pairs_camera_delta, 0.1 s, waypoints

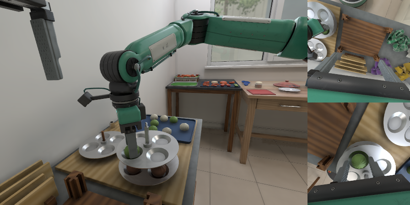R -61 118 387, 6 95 31, -31 -28 91, 52. L -156 -25 143, 6 95 31, -27 31 -91, 110. Base. Camera 1164, -5 -95 -31

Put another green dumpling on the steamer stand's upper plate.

R: position x=-6 y=-50 z=+5 rotation rx=-0.2 ry=-0.2 rz=+0.4 | L: position x=+0 y=+0 z=+0 rotation rx=+0.0 ry=+0.0 rz=+0.1 | base forward=+0 left=+0 turn_left=+0.0
